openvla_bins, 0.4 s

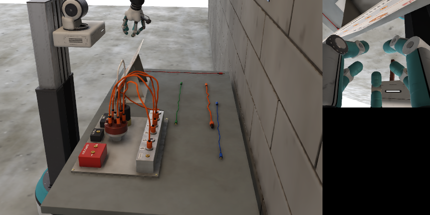R -165 -427 1993, -20 69 70, -98 -17 -11, 46, tips 0 -31 147, 29 -10 147, 18 25 147, -18 25 147, -30 -9 147. Base. Camera 832, 0 -91 -42

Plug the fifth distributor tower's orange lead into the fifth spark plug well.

159 157 66 114 146 103 75 128 128 128 128 128 128 128 128 128 128 128 128 128 128 128 128 128 128
